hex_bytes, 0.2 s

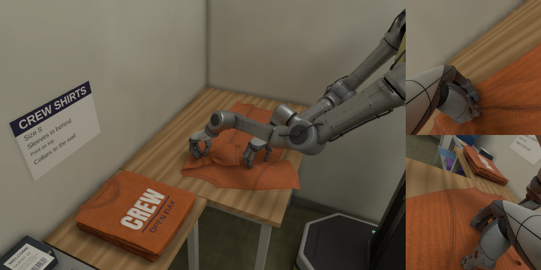R 237 837 1015, 0 100 -1, -92 -1 -39, 64, tips 12 10 134, 24 89 135, 7 91 135, -11 84 132. L -8 834 1073, 5 100 -2, 90 -5 -43, 7, tips 17 -38 134, 25 -62 135, 7 -60 135, -11 -57 131. Base. Camera 854, 0 56 83, 100 0 0

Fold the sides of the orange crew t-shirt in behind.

80080080080080080067C8008008008008008008008008008008008008057F9800800800800EEB800800800800800800800800800800800800800800800
